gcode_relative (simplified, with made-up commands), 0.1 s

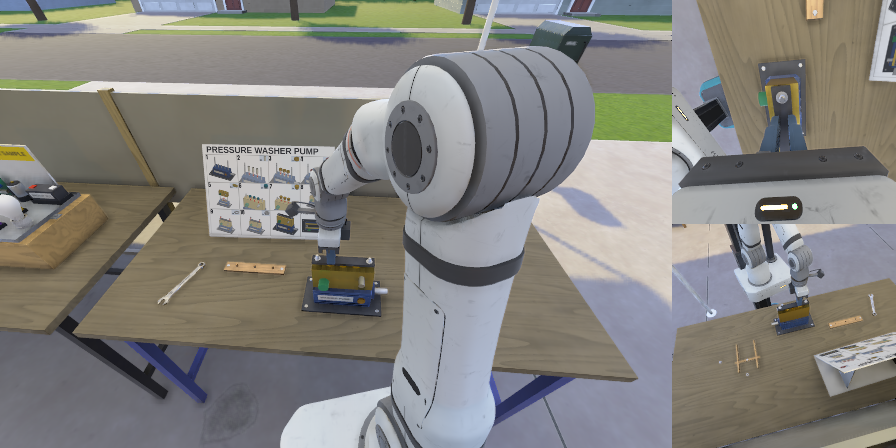R 451 65 179, 0 0 -100, 97 -26 0, 12. Base. Camera 5 135 703, 73 -13 -67, -18 -98 0

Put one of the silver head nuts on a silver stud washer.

G91 G1 X-0.4 Y-0.3 Z-3.7
